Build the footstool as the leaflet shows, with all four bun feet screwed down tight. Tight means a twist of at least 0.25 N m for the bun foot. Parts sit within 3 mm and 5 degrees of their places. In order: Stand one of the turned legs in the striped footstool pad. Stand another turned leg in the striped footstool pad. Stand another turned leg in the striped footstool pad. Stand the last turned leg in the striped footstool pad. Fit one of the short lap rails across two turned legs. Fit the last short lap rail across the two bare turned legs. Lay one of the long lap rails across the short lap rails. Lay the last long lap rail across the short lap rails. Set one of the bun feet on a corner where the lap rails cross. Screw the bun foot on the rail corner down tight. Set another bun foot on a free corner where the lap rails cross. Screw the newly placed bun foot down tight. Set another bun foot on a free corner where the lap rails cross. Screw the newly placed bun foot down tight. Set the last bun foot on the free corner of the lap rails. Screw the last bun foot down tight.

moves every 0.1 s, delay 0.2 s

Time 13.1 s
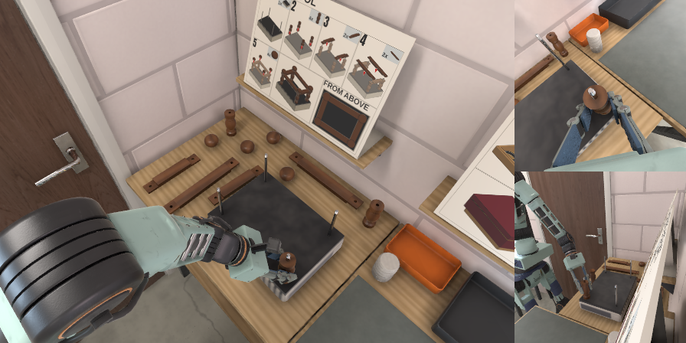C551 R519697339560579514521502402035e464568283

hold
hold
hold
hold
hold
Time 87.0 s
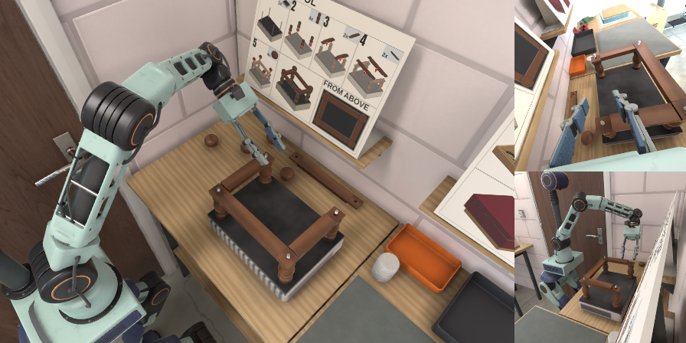C551 R510671410559563449432504427052e446601365

R490517535494498496500
R492518531495497496500
R497523526496497495500
R501529524496497495500
R508533518496497495500e505530523
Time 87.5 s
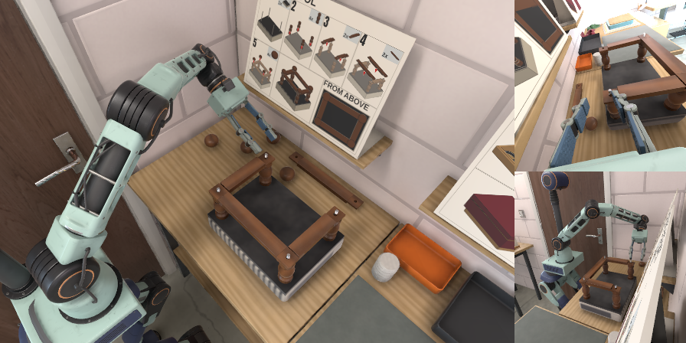C551 R506680427564553445434501425052e446615384

R515535512496497495500e507530518
R523537507497497495500e508530514
R528536503498497496500e510528511
R534534498499498496500e512527508
R537531495500499497500e514526504
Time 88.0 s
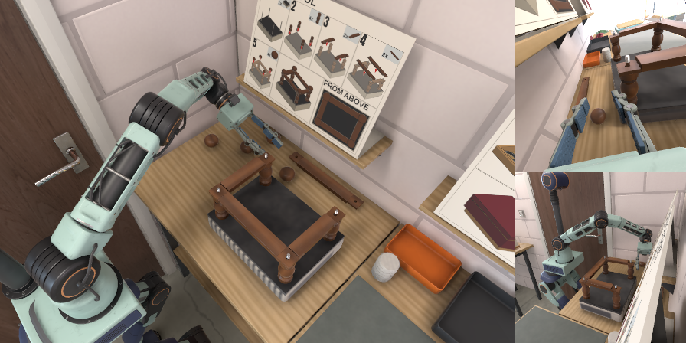C551 R515699433571543444437501422052e450632394

R536525494500499498500
R534518494501499499500
R535514494502499499500
R537512494503500500500
R537510494504500500500
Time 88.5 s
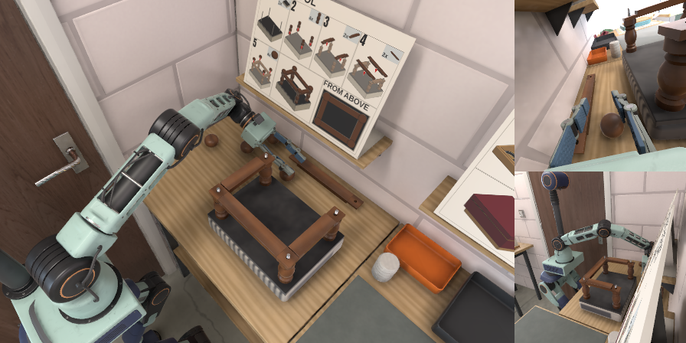C551 R537713429572541445438504422052e457645395

R536508495505499501500
R527507498
R519507499503499500500
R509505501
R503501500
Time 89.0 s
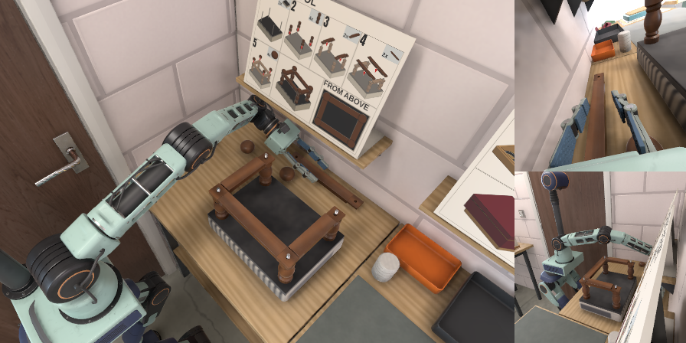C551 R551717428572545447438508422052e462652393

hold
R500500500
R500501500
R503506501
R506511502
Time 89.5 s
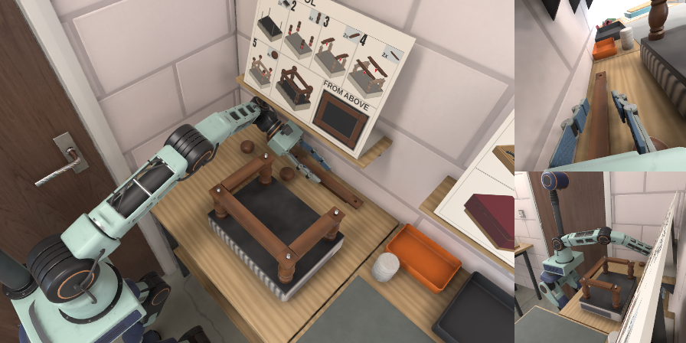C551 R552717428572545448438509422052e462653393

R507514503
R507513502
R504508501
hold
hold
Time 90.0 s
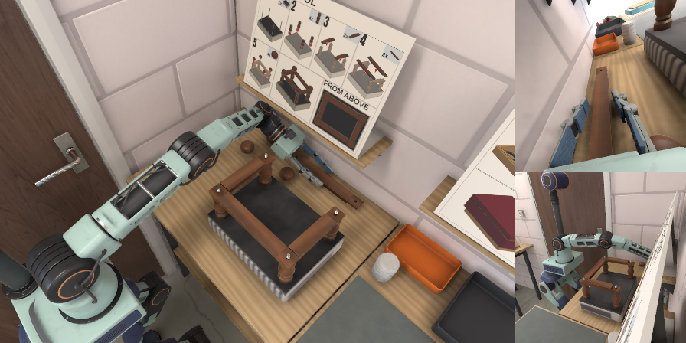C551 R555723428572545448438509422052e462661394

hold
R500500500500500500460
R500500500500500500460
R500501500500500500460
R500501500500500500460
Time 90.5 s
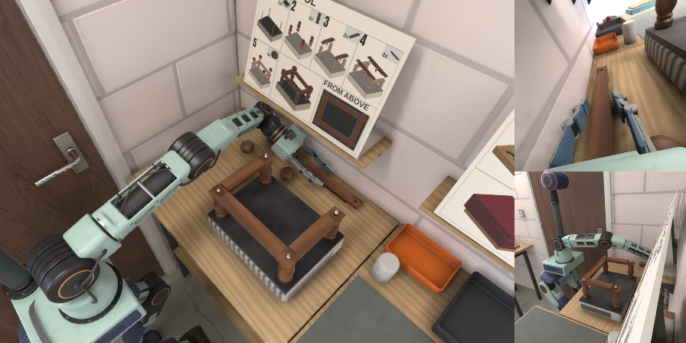C551 R555723428572545448438509422045e462661394

R500501500500499500490
R500501500500499500490
R500500500500500500490
R499493500499500500490
R497485499499499499490
